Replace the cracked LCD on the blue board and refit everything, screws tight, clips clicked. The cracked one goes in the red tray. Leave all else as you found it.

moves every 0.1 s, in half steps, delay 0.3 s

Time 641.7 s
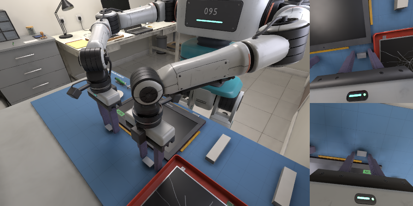C537 R455610354500600500428500570034e450533429 L492610318500600500572500431038e564529336

hold
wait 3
R505470505e495480507 L505472505
R511446517e488466516 L512446514
R531456544 L536454539
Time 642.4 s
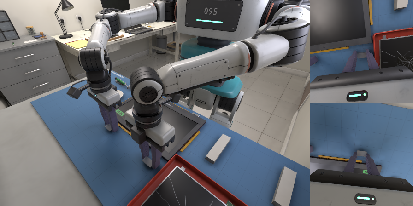C537 R455610354500600500428500570033e450533429 L492610318500600500572500431034e564529336

R549484572 L558482564e561460463
R559496584 L567496575
R561498588 L572498580
R563498588 L573500582
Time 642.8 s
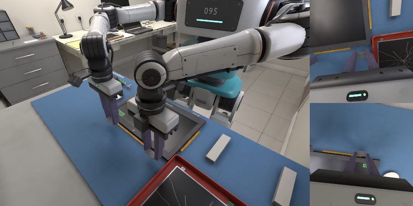C537 R460602361499600499428500570033e445528437 L498602324499600499572500431034e574520330

R564500590 L572500580
R564500590e485496549 L572500580
R564500590e490494544 L572500580
R563500588e493498535 L570500581
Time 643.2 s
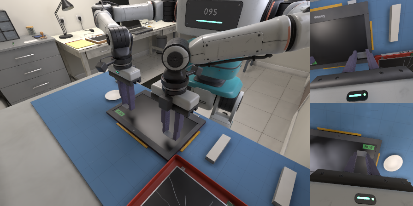C537 R473601380499600499428500570033e441527450 L513601341499600499572500431034e586515325

R559502584e493502533 L568500577
R543510560e495504521 L550510555
R523520533 L527520530
R510520515 L510520513
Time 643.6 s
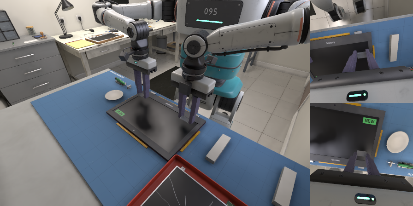C537 R486601399499600499428500570033e439527459 L529601359499600499572500431034e592512324

R505512507 L505512505
hold
R502502500 L500502500
R500502500 L500502500
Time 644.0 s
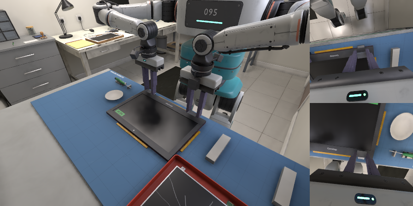C537 R491604407500600500428500570033e439528460 L534604365500600500572500431034e593514323

hold
hold
hold
R512502510 L512502510
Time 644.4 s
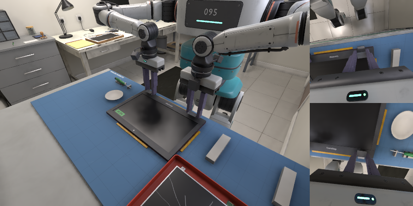C537 R491605407500600500428500570033e439529460 L534605365500600500572500431034e592514323

R522504523 L521504521
R522508523 L522508523
R514512516 L516510516502500498500
R507514509502500498500 L507514507
R502514502 L500514502
